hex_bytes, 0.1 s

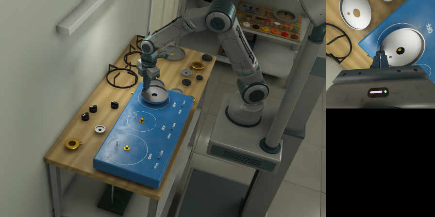R 51 1140 1436, 0 100 0, 64 0 -77, 2. Base. Camera 1246, 7 66 75, 99 -11 0

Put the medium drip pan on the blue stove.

7FF7FE81C800800800FFA800800800
